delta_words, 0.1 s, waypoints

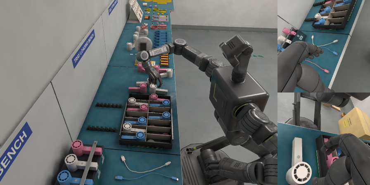R 116 848 1121, 0 100 0, 79 0 -61, 62, tips 15 8 124, 23 85 125, 6 85 125, -10 40 66, -21 39 60. L 323 706 353, 0 100 0, 70 0 -72, 96, tips 15 12 123, 21 -106 124, 4 -106 125, -13 -107 122, -28 -104 102. Base. Camera 1736, 0 64 77, 100 0 0

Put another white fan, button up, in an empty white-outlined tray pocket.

R left 6 down 7 away 26 cw 5 open 1t500500500i500499500m500499500r500500500l500500500 L near 1 tipaway 0 B500499500
